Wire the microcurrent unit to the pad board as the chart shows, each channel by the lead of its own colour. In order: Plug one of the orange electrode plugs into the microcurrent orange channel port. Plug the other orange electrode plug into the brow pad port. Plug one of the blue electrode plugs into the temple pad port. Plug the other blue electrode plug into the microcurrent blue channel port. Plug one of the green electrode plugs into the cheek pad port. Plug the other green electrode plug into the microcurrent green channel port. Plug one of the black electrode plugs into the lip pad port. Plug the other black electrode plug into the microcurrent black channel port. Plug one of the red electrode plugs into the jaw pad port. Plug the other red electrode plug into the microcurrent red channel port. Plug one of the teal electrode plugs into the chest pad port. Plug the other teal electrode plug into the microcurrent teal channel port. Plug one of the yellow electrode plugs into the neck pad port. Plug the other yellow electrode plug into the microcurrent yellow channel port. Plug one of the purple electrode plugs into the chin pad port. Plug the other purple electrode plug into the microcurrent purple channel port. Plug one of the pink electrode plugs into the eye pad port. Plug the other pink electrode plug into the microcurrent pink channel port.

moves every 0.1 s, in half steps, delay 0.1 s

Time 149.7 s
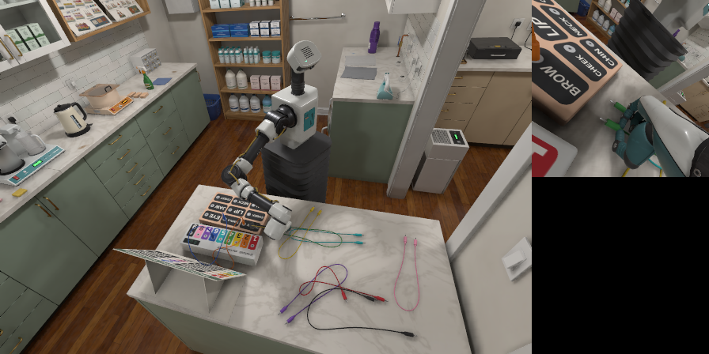C542 R494755423500600501524499597000t517537606i519553607m507543564r490541557l478541552e448692461

Rt501510495i502490495m500501499r499501499
Rt501512494i502489494r499501499
R501490502r500501499
R501472502t502512494r500501499
R504448498497502499500t502510495i501491495
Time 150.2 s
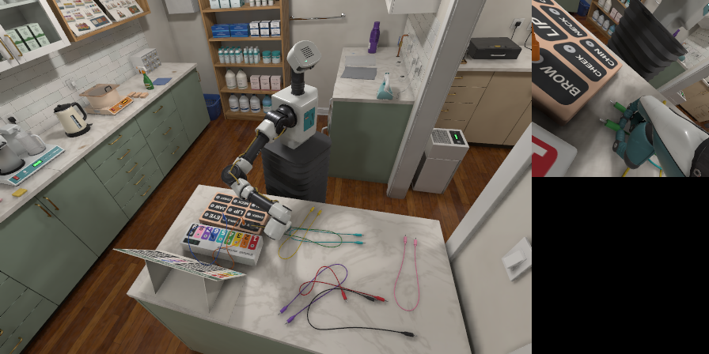C542 R494754423500600501524499597000t517538606i520553607m507545563r490542556l478542551e447690460

R512420484495504498500t501506497i500494497
R522402470494508497500t501505498
R531394458490512494500
R535396451488516491500t502507497
R533396452485518490500t502508496i502492496
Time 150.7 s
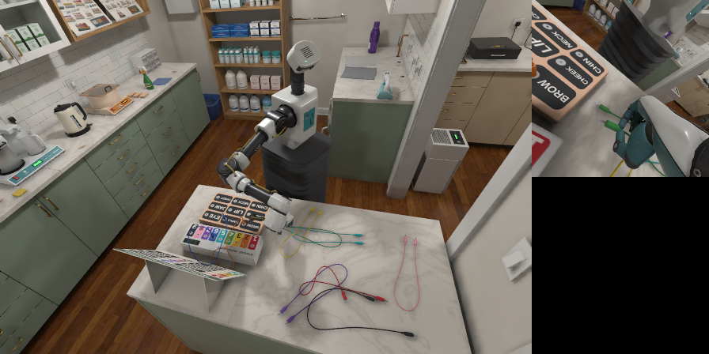C542 R499734416502600495530504595000t517537606i519553608m507545563r490543556l478542551e446676456

R532394455487518489500t502510495i502491495
R531390460486518487500t502511494i502490493
R533390464487518484500t502512493i500489492
R529388466486518483500t503513493i501488492
R529386470487516480500t502511494i502489493
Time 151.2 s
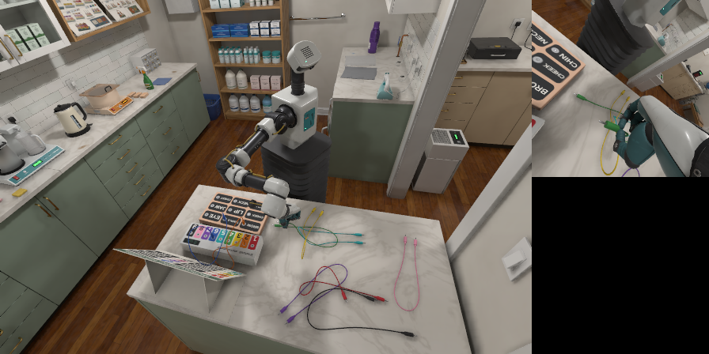C542 R507706405512598482546510588000t516538606i519553608m507545563r490543556l478542551e449670453

R526386477487514480500t502508496i502492495m500500501r500500501
R526384481487514477500t502505498i501495497m500500502r500500502l501499502
R525384484486514475500t502504498i499496498m500499504r500499503l501499503
R526382485486514471500
R528384489485512469500m500500503r500499503l500499503
